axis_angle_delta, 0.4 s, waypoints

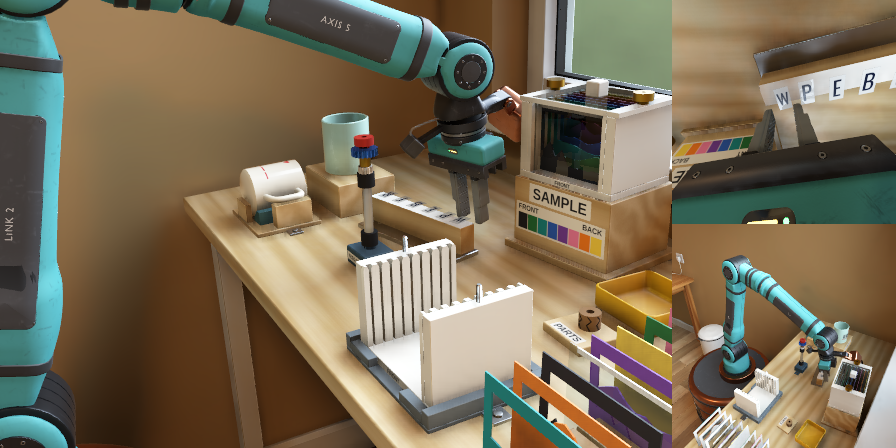R 671 -298 820, 14 -2 -99, 16 99 0, 27. Base. Camera -186 -886 1214, 65 67 -36, 70 -71 -7

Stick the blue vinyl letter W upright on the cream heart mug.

position: 0.1 -0.1 0.0; rotation: -0.91 -0.31 0.29 0.1
base: 0.0 0.0 0.0
